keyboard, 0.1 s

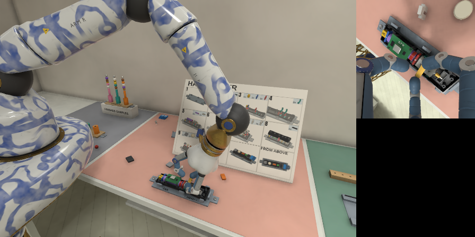R 16 422 445, -41 89 20, 81 45 -38, 26, tips 0 -19 131, 19 8 132, -21 10 133. Base. Camera 467, -1 44 90, 100 2 0

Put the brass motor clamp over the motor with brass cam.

> d1 s2 e2 x15
